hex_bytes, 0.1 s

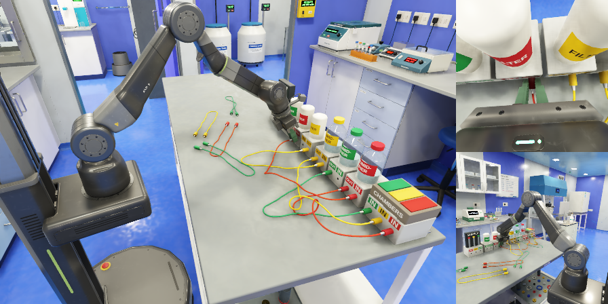R 252 510 917, 45 89 12, 26 0 -97, 13. Base. Camera 547, -1 53 85, 100 2 0

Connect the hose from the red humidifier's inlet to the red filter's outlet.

7FD8017F9800800800FFE800800800
